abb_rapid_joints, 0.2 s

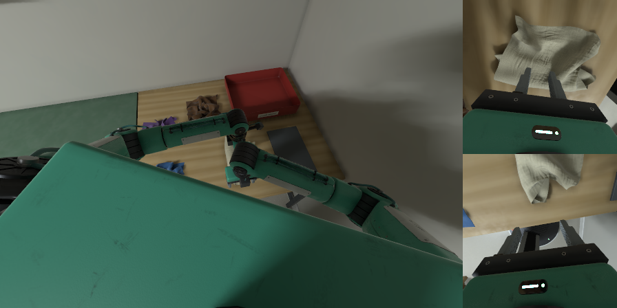R joints 40 11 -82 110 42 -102 60, 345 56 116, 0 0 -100, 49 -87 1, 80. L joints 36 29 -64 97 44 -86 -7, 508 114 56, 3 -6 -100, -90 -43 0, 36. Torso joints 788. Base. Head 18 62. Camera 116 21 780, 44 14 -88, 31 -95 0
T_ROB_R: MoveAbsJ [39.9,11.4,-82.0,110.0,41.6,-101.7,60.2], vmax, fine, tool0;
T_ROB_R: g_MoveTo 79.9;
T_ROB_L: MoveAbsJ [35.6,29.0,-63.7,97.3,44.3,-86.1,-7.1], vmax, fine, tool0;
T_ROB_L: g_MoveTo 35.9;
Set_torso [788.3];
Set_base [0.0,0.0,0.0];
Set_head [18.0,62.0];

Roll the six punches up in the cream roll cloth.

T_ROB_L: MoveAbsJ [35.2,28.5,-64.0,95.9,43.8,-85.0,-7.7], vmax, fine, tool0;
Set_head [17.9,62.0];
